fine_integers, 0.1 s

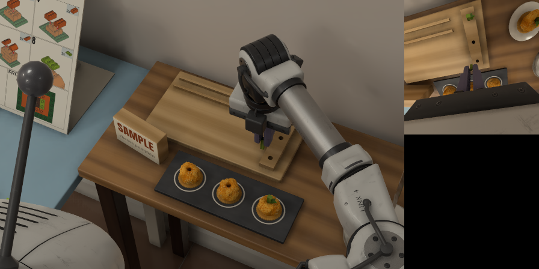R 757 91 860, 9 1 -100, 13 -99 0, 8. Camera 88 -256 1840, 50 36 -79, 56 -83 -3
75745,9057,86011,-31244,-2091,-1478,751

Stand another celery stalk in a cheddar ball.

72001,9693,86313,-31264,-1955,-1342,554
